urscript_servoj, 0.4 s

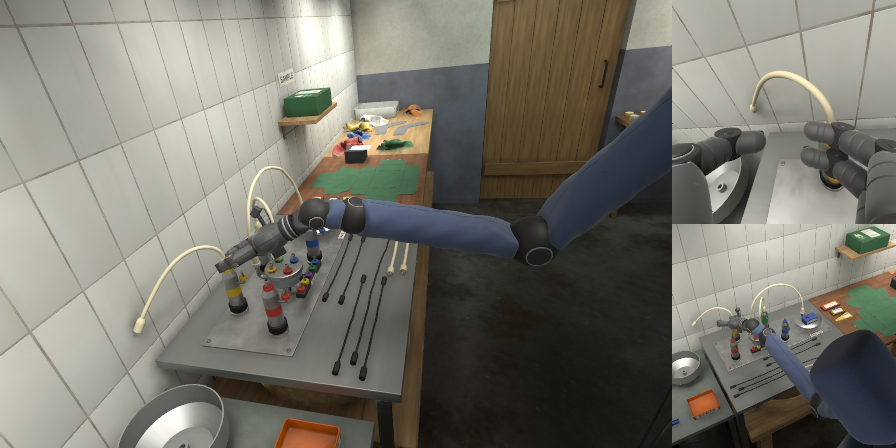R joints 29 15 11 76 -17 -39 123, 1101 -524 214, 91 -10 -40, -24 -92 -30, 37, tips 0 -31 159, 15 29 160, -15 29 160. Torso joints 936. Base. Camera 882 289 701, -7 -88 -47, -98 15 -12
servoj([0.5085, 0.2677, 0.1854, 1.3317, -0.2888, -0.6867, 2.1473])
rq_move(193)
set_thumb([0.000, -0.031, 0.159])
set_index([0.015, 0.029, 0.160])
set_middle([-0.015, 0.029, 0.160])
set_torso([0.936])
set_base([0.000, 0.000, 0.0000])

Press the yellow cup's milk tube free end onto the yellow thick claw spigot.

servoj([0.5895, 0.1991, 0.0292, 1.2706, 0.0429, -0.8514, 2.1828])
rq_move(180)
set_thumb([0.000, -0.034, 0.159])
set_index([0.015, 0.033, 0.160])
set_middle([-0.015, 0.033, 0.160])
set_torso([0.937])
set_base([0.000, 0.000, -0.0005])
